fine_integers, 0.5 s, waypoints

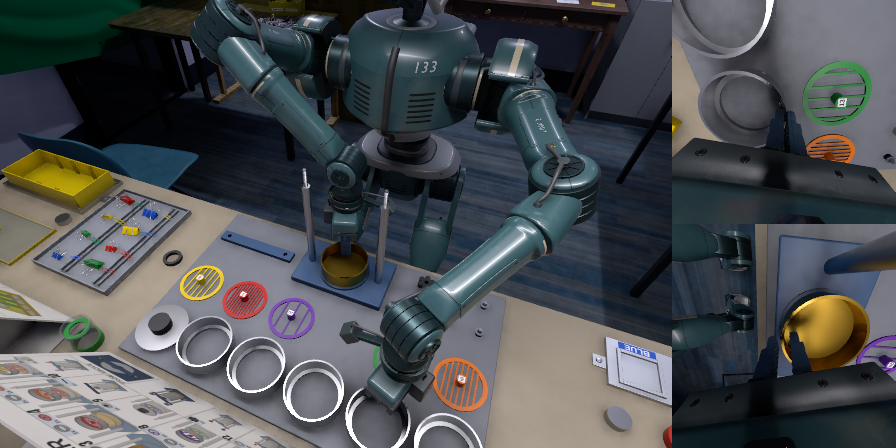R 343 -11 54, 0 0 -100, 95 31 0, 17. L 601 185 36, 0 0 -100, -95 30 0, 3. Base. Camera 859 208 672, -64 -30 -70, -41 91 -2
34267,-1079,5408,18406,25422,-6,1697,60076,18529,3644,18541,-25327,44,334,0,0,0

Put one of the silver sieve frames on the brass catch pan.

34249,-1079,8109,18407,25420,9,1699,60059,18538,3648,18530,-25336,44,46,-5,6,1
